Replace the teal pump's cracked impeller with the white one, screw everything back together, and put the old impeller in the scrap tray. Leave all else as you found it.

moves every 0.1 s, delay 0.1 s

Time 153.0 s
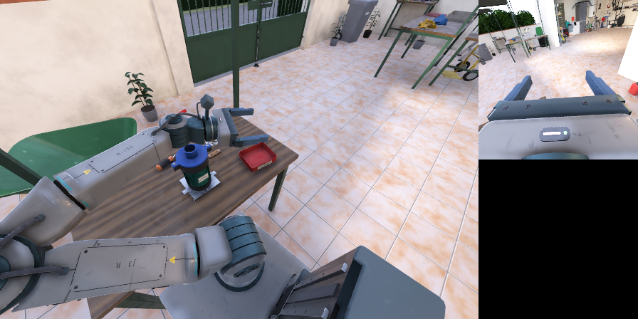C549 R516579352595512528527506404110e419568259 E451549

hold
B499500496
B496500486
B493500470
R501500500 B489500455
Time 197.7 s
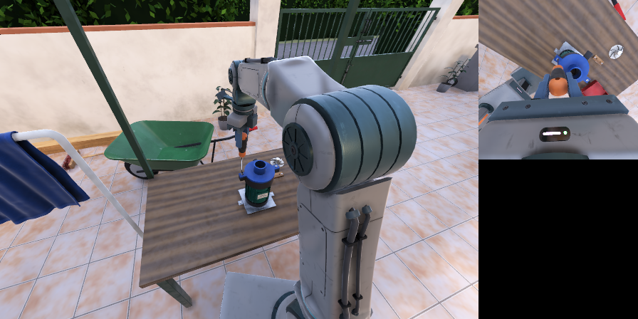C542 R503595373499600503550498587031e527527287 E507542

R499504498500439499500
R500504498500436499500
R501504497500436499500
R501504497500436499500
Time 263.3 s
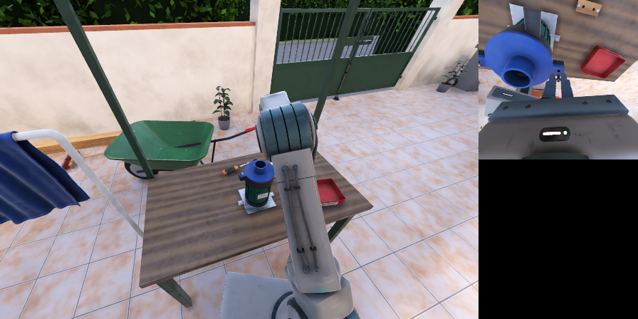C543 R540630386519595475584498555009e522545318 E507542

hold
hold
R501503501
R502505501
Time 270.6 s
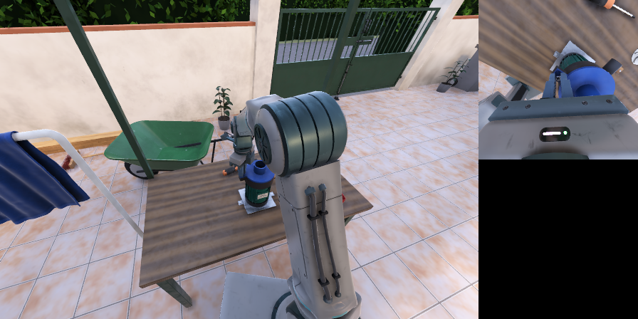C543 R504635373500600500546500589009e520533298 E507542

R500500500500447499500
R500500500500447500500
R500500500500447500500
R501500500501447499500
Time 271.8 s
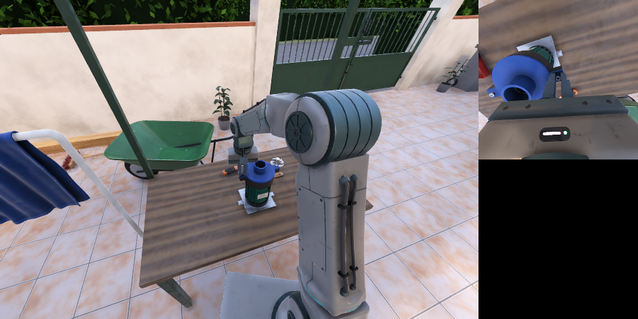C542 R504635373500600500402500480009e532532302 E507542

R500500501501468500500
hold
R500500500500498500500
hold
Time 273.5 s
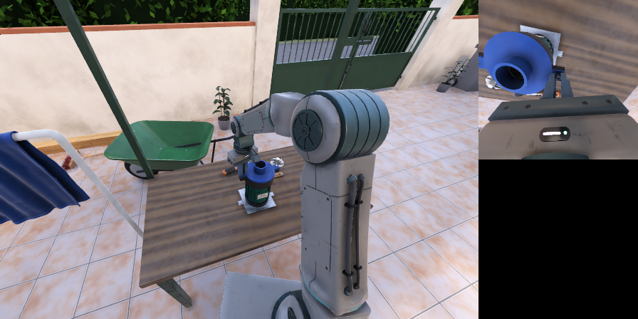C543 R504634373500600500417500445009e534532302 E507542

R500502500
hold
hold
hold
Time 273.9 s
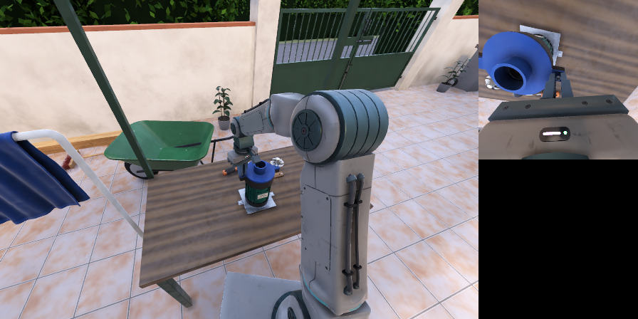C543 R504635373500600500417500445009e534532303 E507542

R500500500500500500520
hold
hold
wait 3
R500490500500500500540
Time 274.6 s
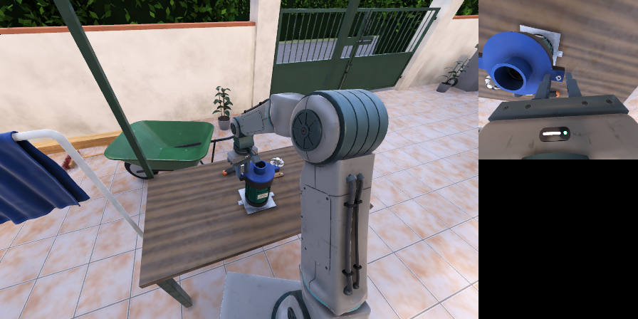C543 R504635373500600500417500445029e534532303 E507542

R500482500500501500540
R502479501502509502534
R504483501503520505500
R507485502504532509500
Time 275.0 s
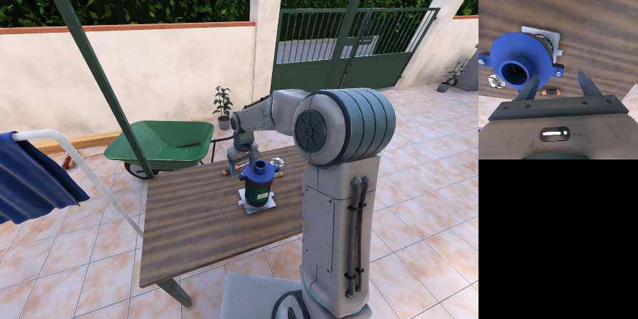C543 R504629373499600501414500449078e535531300 E507542

R509487502505541512500
R512490502504547515500
R517493500501551518500
R520497500498554521500
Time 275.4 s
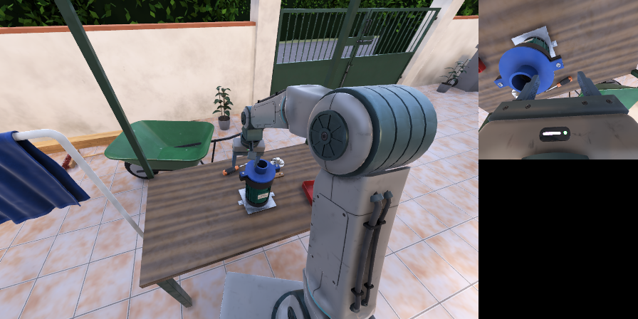C543 R506623375486598512401486498076e537527291 E507542

R521498501496554523500
R517497503495552525500
R513495503494550526500
R511496503492548528500
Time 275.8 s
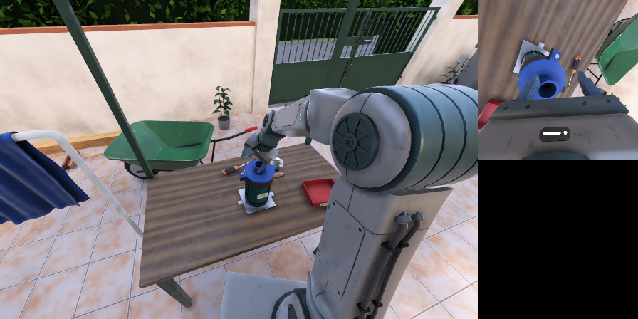C542 R513622375468591527443459571078e541524283 E507542

R513497502490546530500
R514497503488544532500
R514498503486541533500
R514501504486536531500
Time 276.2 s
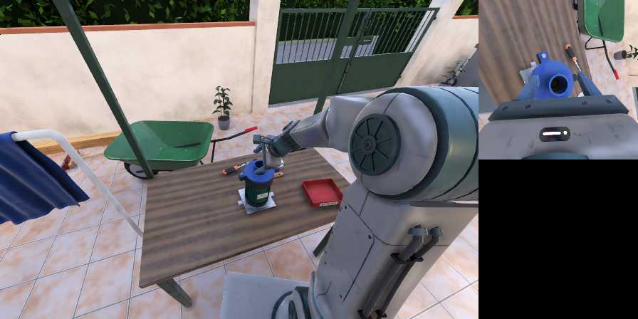C542 R518620376455581539508460591078e543524280 E507542

R513503504487531528500
R508506504489524523500
R504508504492517518500
R499512505495509510500
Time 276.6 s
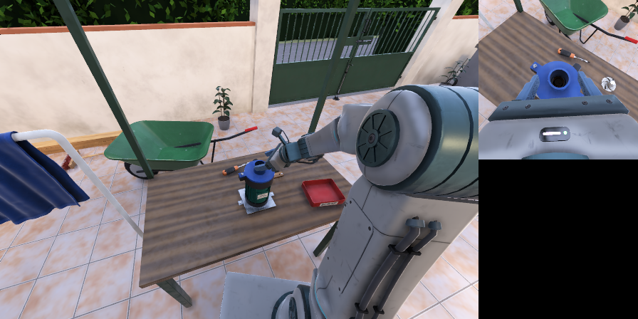C542 R522621378445569548559491580078e546524283 E507542

R496515505
R493517505
R493518505500500500500
R495516504
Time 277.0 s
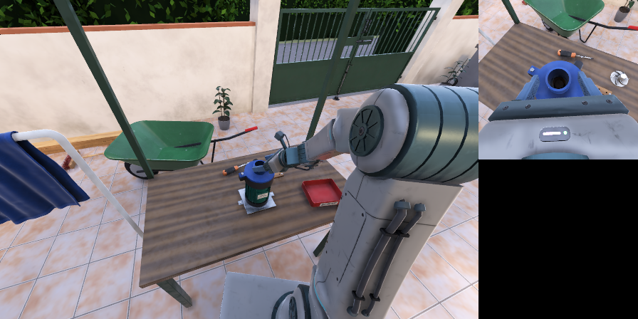C543 R521627380443566549566500575078e547526289 E507542

R496513503
R498508502
R499503501
hold
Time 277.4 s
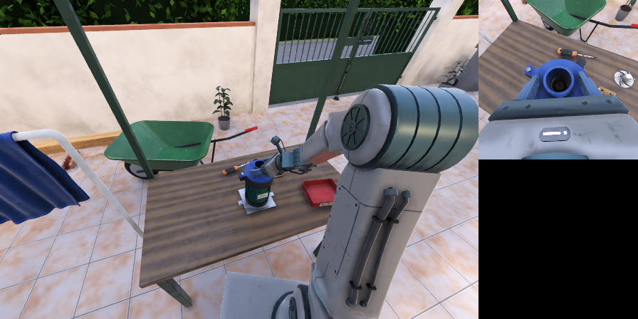C543 R519632381443566549566500575078e547528294 E507542

hold
R500500500500500500460
R500501501500500500460
R500501501500500500460
R500501501500500500490
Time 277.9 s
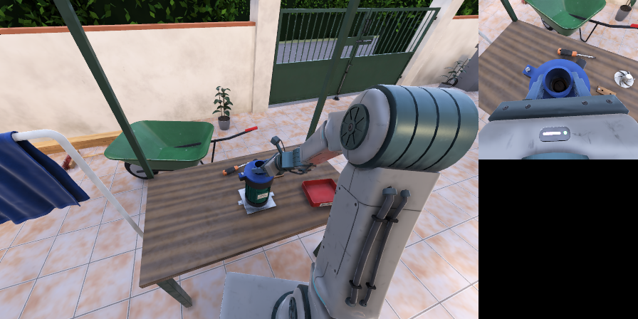C542 R519632382443566549566500575052e547528294 E507542

R500501501500500500490
R500501501500500500490
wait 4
R500498500
R500496500
R500493500
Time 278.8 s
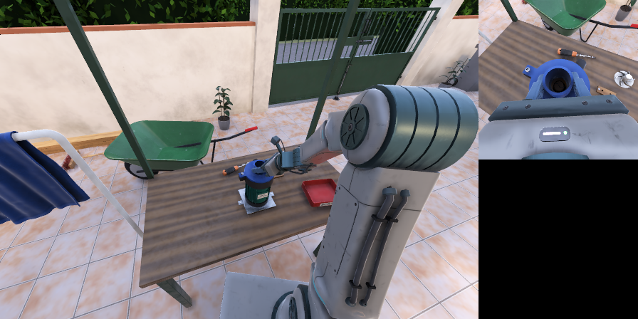C543 R519632381443566549566500575052e547528294 E507542

R500493500
R500494500
hold
hold
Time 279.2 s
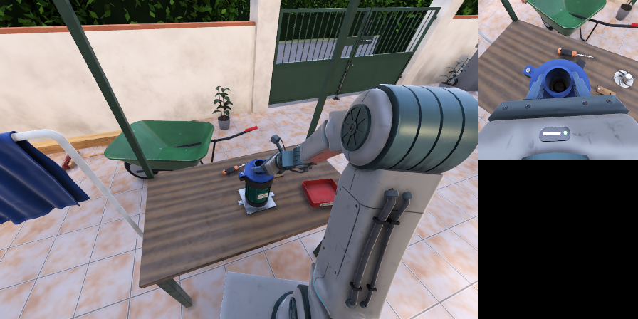C543 R519631381443566549566501575052e547528292 E507542

R501501500
R501507500
R500508500
R500506499
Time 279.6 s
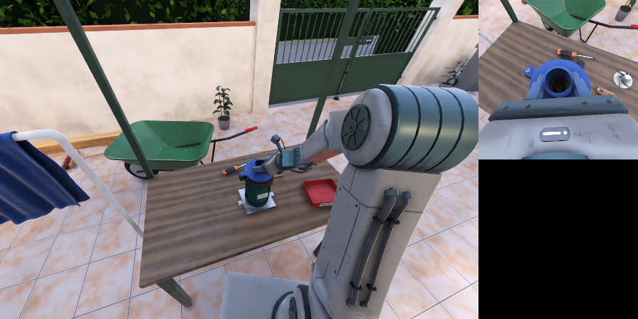C543 R519632382443566549566500575052e547528293 E507542

R500505500
hold
hold
R500502500501500499518
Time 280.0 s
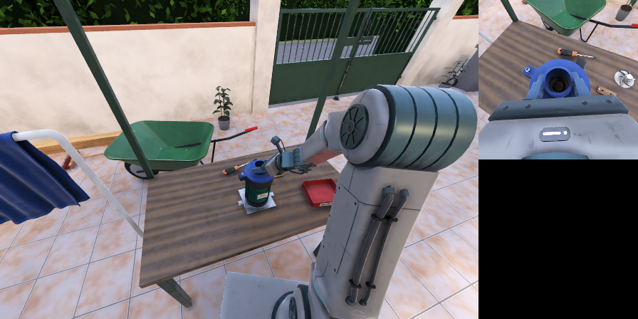C542 R519633382443566549566501575052e548528294 E507542

hold
hold
hold
hold
hold
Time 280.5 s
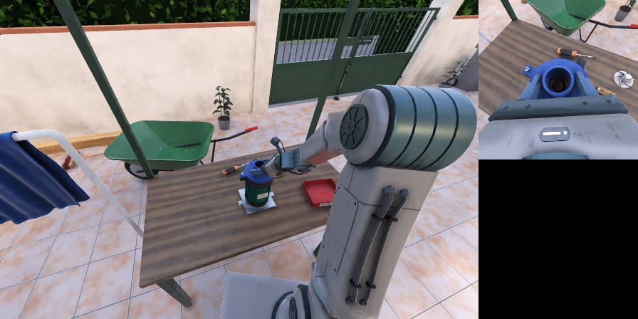C543 R519633382444566550566500575070e548528294 E507542

R503491498500500500492
R506482495
R509474492
R511471491498500499500
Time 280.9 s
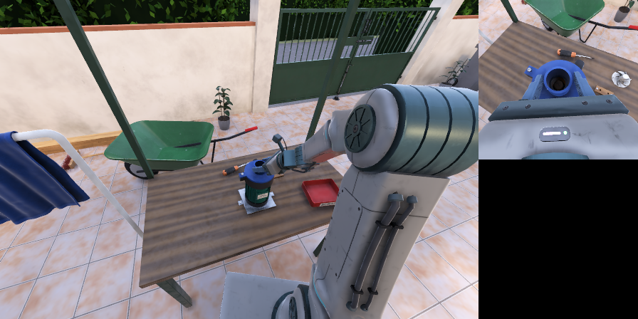C542 R521628380444566550566499575062e547527291 E507542

R516473496491502494500
R521478502483504488500
R524488510479506483500
R526498514477507480500
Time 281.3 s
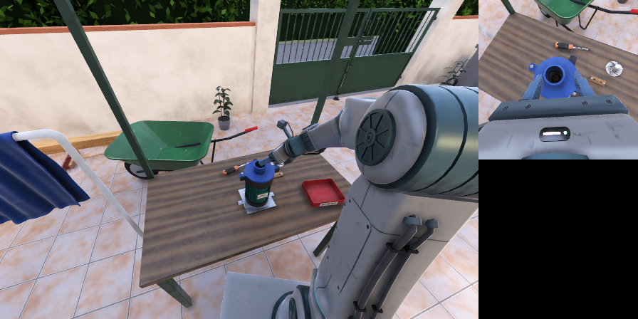C542 R528618380453579540568504573062e545524283 E507542

R525508514477508479500
R523514513477509478500
R519522509479508479500
R514526505482507481500
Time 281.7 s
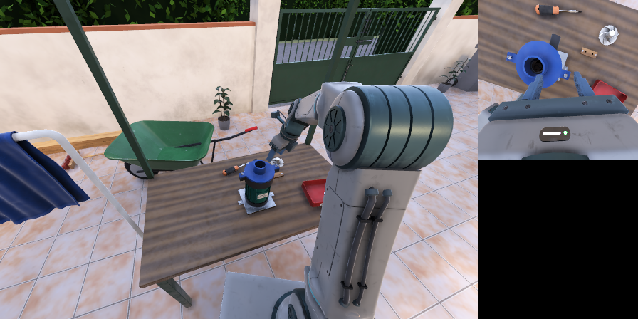C542 R538622385483597514577504564062e542528294 E507542

R508526501488505487500
R503520500494503493500
R501511499498501497500
hold
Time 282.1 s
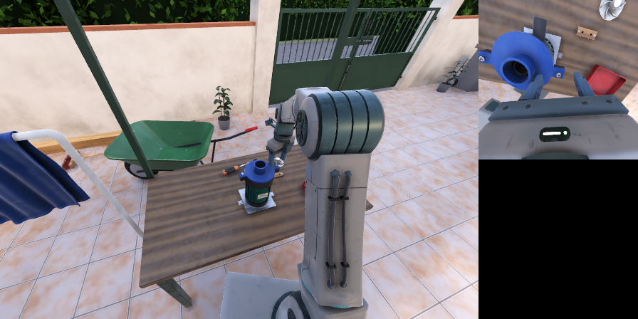C543 R541631386499600500581501558062e536534306 E507542

R500500500
hold
R500501500500500500460
R500504499
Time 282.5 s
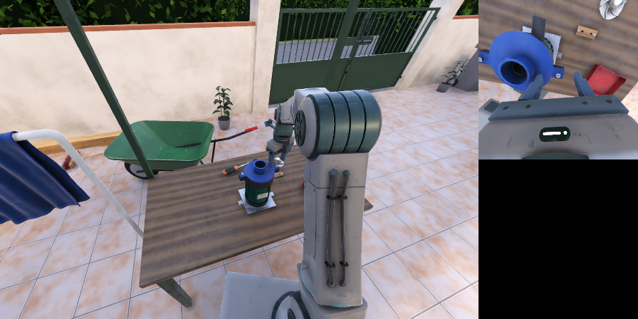C543 R541631386500600500581500559062e536534306 E507542

R500507499
R501509499
R501509499
R500506499
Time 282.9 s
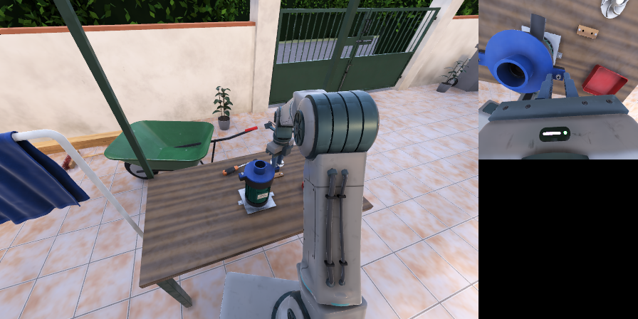C543 R541634385500600500581500559022e536535307 E507542

hold
hold
hold
R500500500500499500495
hold
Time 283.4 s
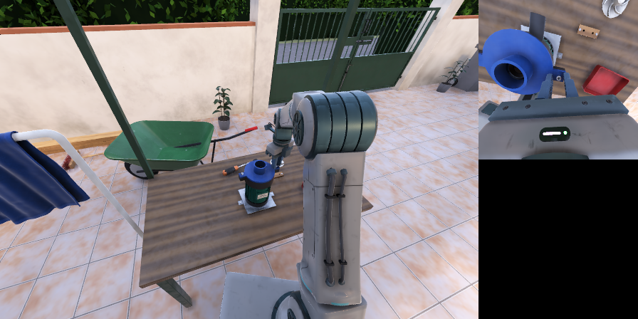C543 R541635385500600500581500559022e536535308 E507542

R500500500500500500495
hold
R500500500500500500497
hold
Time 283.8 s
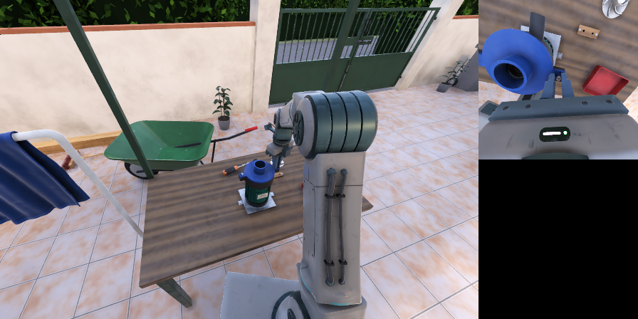C543 R541635385500600500581500559012e536535308 E507542

R500500500500500500497
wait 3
R500498500
hold
hold
R500499500
R500500500500496500500
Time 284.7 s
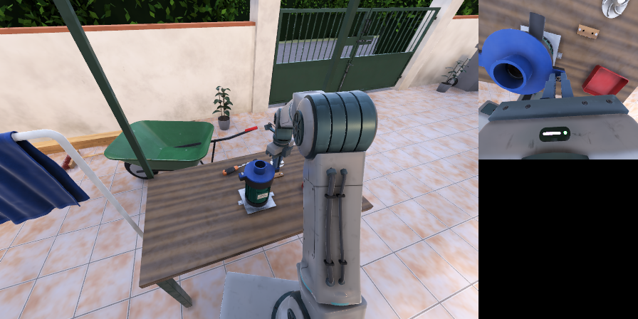C543 R541635385500600500581500559010e536535308 E507542

R500501500500477500500
R501501500500456500500
R501500500500445500500
R500500500500442499500
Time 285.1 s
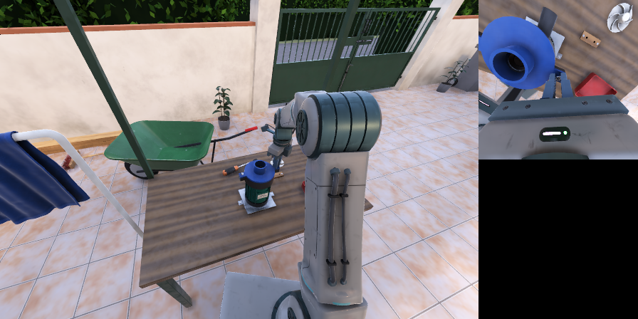C543 R541635385500600500559500581010e538535308 E507542

R500500500500442499500
R500500500500442499500
R501500500500442499500
R500501500500441500500
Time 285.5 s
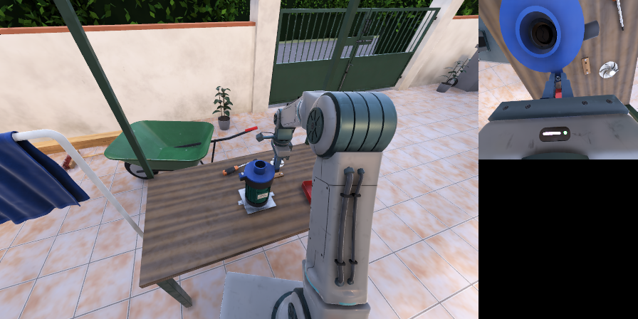C543 R541635385500600500481500598010e542535308 E507542

R500501501500441500500
R500501501500442499500
R500501501501442499500
R500501501501442499500
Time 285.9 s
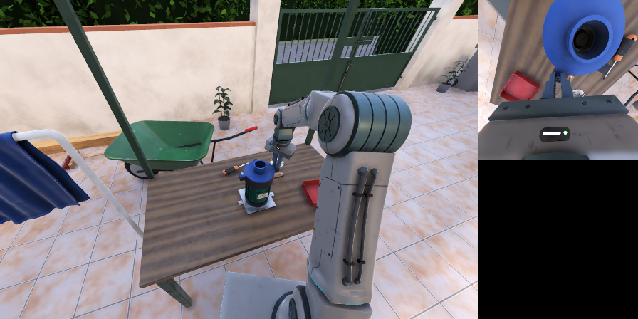C542 R541635385500600500415500552010e547535308 E507542

R500501501500442500500
R500501501500445499500
R500501501500464500500
hold
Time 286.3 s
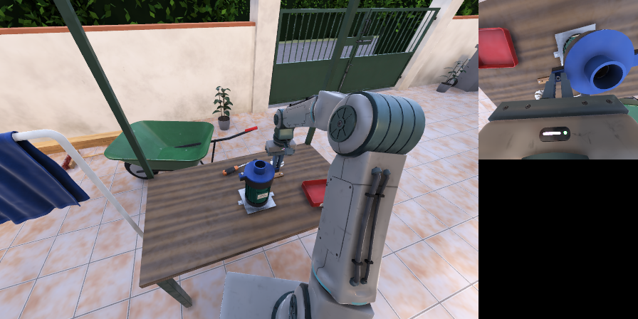C542 R541635385500600500403500474010e552536308 E507542

R500501501500498500500
hold
R500501501501501500516
hold
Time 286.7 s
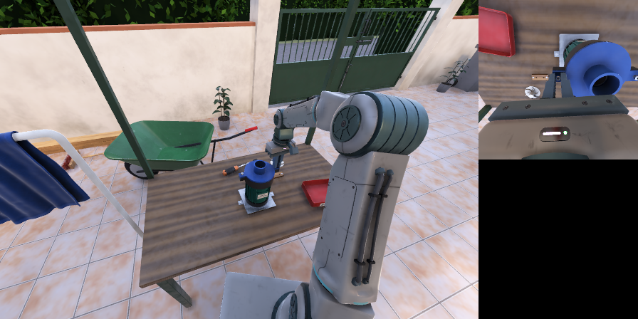C542 R541635385500600499408499461010e553536308 E507542

hold
R500499499500500500500
hold
hold
hold
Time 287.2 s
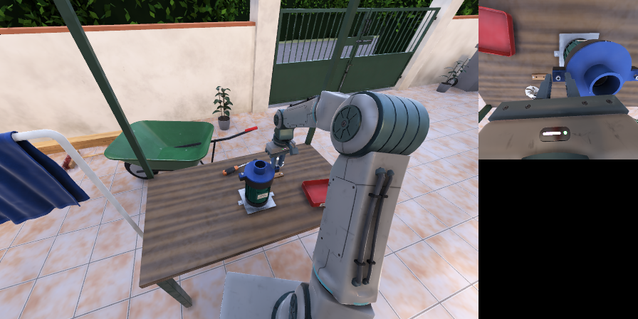C543 R541635385499600500408500462026e553536308 E507542

R500491500500502500500
R499482499500507500500
R492474497500519500500
R484473495500532500500
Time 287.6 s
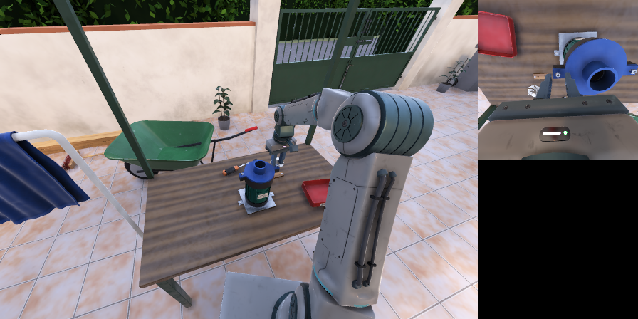C543 R541631385500600500405500468026e552535306 E507542

R474476492500544501500
R468481490500553501500
R466487489499557501500
R466492489499559501500e484496492
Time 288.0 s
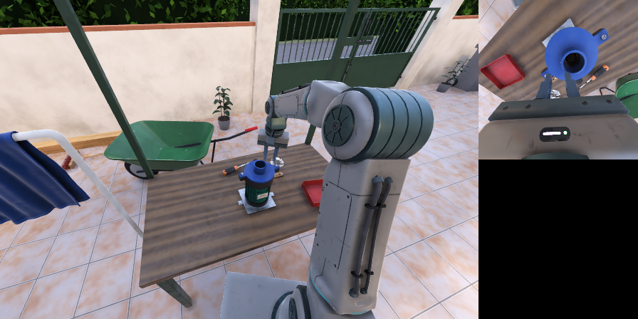C542 R530621382500600500405500532026e545531301 E507542

R467497489500559501500
R467500489500559501500
R465504489500559502500
R465509489499558502500
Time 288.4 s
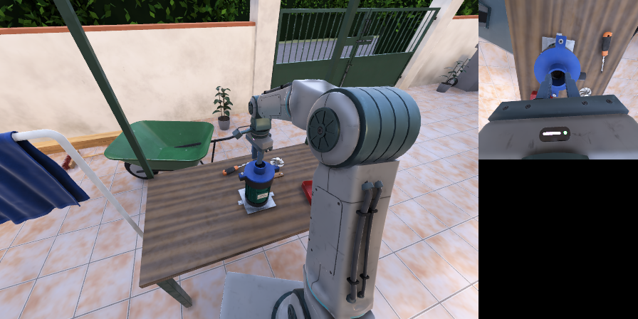C543 R515621377500600500470500595026e536530297 E507542

R469516490499552501500
R474522492500544500500
R484523495500531500500
R493520497500518501500
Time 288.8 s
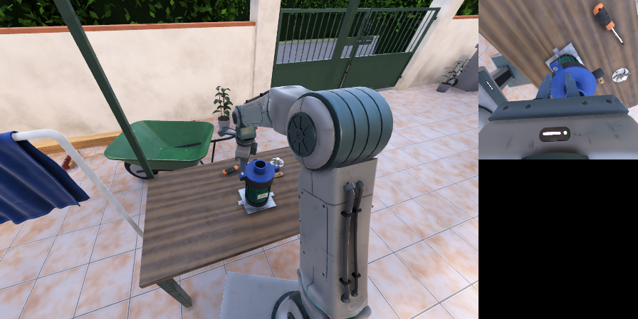C543 R505627373500600500528500596026e531530298 E507542

R499512500500508501500
hold
R500500500
hold
hold
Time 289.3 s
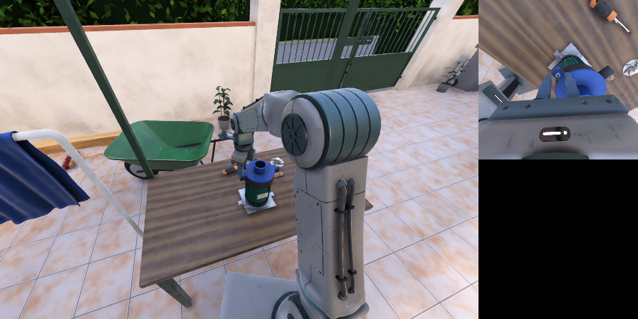C543 R504632373499600500538500592026e529531300 E507542

R500503500
R500506500
R500509500
R500508500
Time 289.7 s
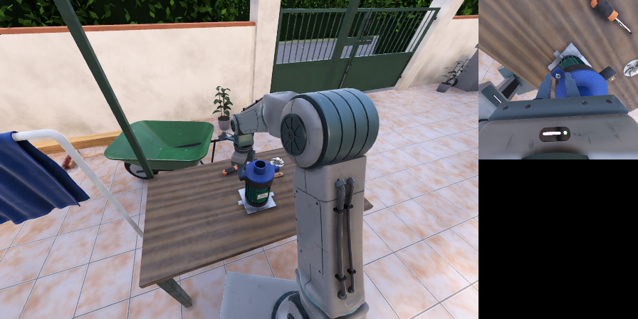C543 R504633373499600500538500592026e529532300 E507542

R500505499
hold
hold
hold
R500500500500499500495
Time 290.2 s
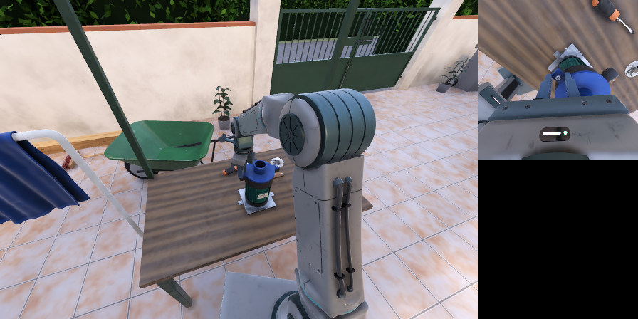C543 R504635373499600500538500592026e529532301 E507542

hold
R500500500500500500495
hold
R500500500500500500495
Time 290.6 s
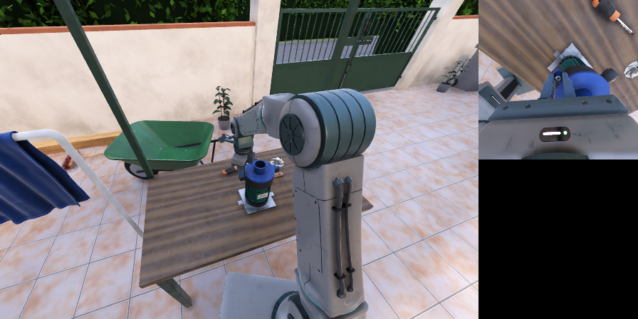C543 R504635373499600500538500593016e529532301 E507542

hold
R500500500500500500497
hold
R500500500500500500497
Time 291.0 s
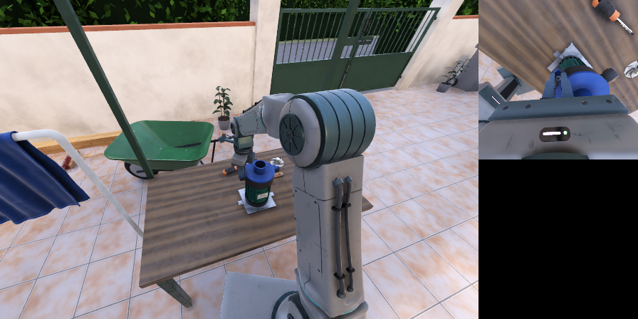C543 R504635373499600500538500593010e529532301 E507542

hold
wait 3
R500500500500496500500
R500500500500476499500
R500500500500453499500
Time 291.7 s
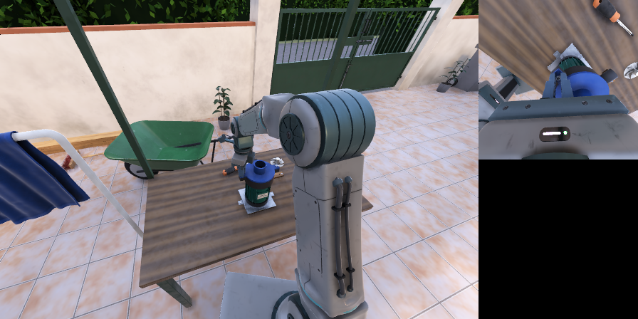C543 R504635373500600500533500594010e529532301 E507542

R501500500500440499500
R501500500501438499500
R500500500501438499500
R500500500500437499500e515502506
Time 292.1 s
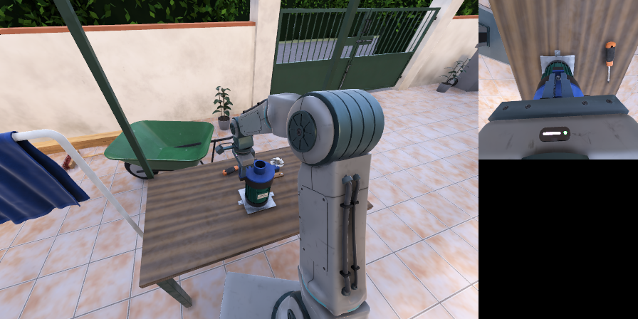C543 R504635373500600501453500588010e532532302 E507542

R500500500500437499500
R501500500500438500500
R500500500500438499500
R500500500500437499500
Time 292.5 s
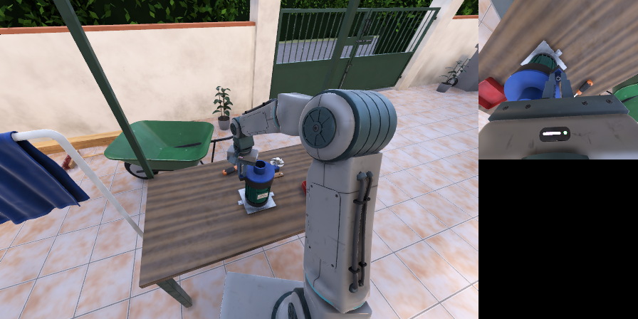C543 R504635373499600500402499520010e538533304 E507542

R500500500500437499500
R500501500500437499500
R500501500501438499500
R500501500500442499500e517505507
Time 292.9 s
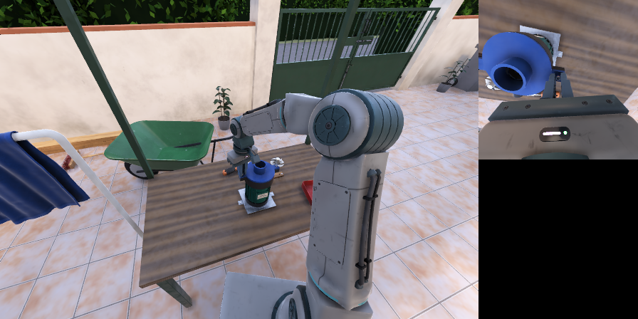C542 R504635373500600500423500436010e543534306 E507542

R501500500500462500500
R500500500500484500500
hold
hold
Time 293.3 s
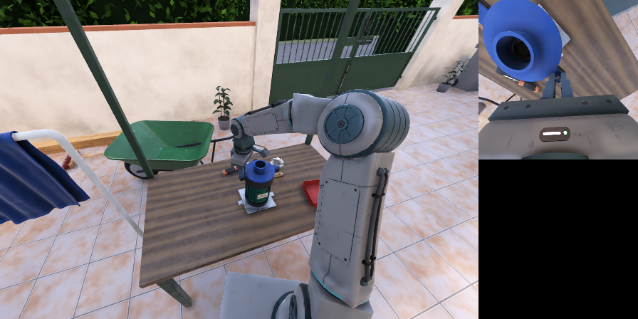C542 R504635373500600500459500409010e548536308 E507542

R500500500500501500516
hold
hold
hold
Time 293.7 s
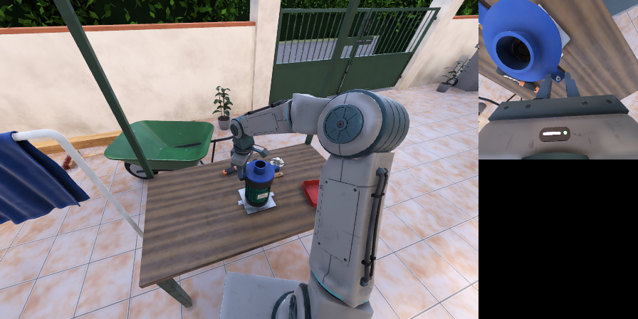C543 R504635373500600500458500409026e548536308 E507542

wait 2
R500491500500500500540
R501480502500501500540
R501470512501509502540
R501467525503519504512
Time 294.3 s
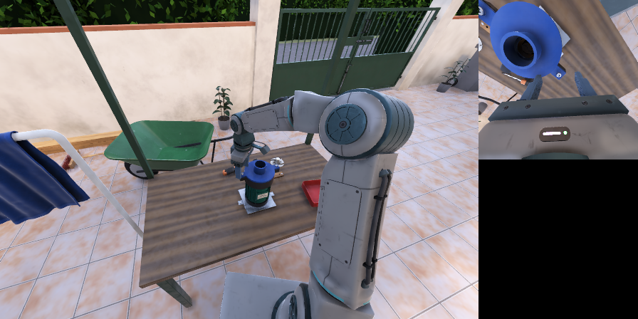C542 R504630374500600500457500410066e548535307 E507542

R504470538504531507500
R508474544504540510500
R514477543503548514500
R519479535502553517500
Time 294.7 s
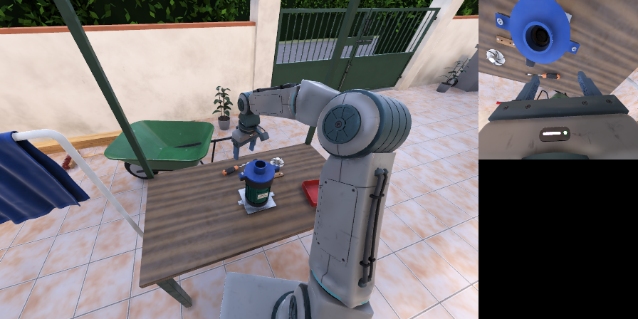C543 R506618389491599508420497440078e547535308 E507542

R525485517500555519500
R527490501498555520500
R524496488496554522500
R518500483495552523500
